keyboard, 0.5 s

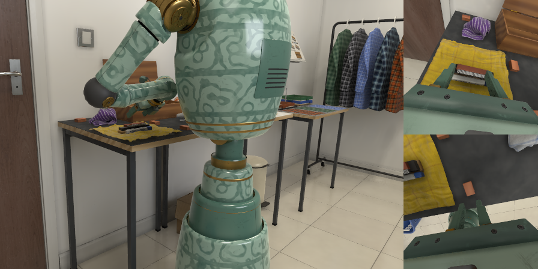R -45 180 1381, -5 100 5, 65 0 76, 26. L -256 212 1279, -61 57 54, 67 1 74, 68. Base. Camera 1094, 1 22 98, 100 -4 0

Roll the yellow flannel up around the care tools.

R> a16 f17 s32 k1 l1 L> d6 r4 s48 k12 l14 x42
